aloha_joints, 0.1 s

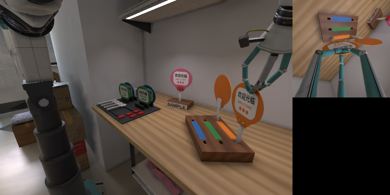R joints 48 90 -45 90 106 -71 -16, 518 -619 1084, 38 26 -89, 89 17 43, 0, tips 0 -4 199, 4 3 199, -6 4 200. Torso joints 453. Base. Camera -16 -716 1209, 61 73 -31, 75 -66 -4
[0.846, 1.577, -0.785, 1.564, 1.852, -1.240, -0.284, 0.00, 0.000, -0.004, 0.199, 0.004, 0.003, 0.199, -0.006, 0.004, 0.200, 0.453, 0.000, 0.000, 0.000]

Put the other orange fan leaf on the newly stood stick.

[0.851, 1.564, -0.779, 1.543, 1.845, -1.255, -0.292, 0.07, 0.000, 0.010, 0.194, -0.012, -0.007, 0.192, 0.011, -0.006, 0.192, 0.453, 0.000, 0.000, 0.000]
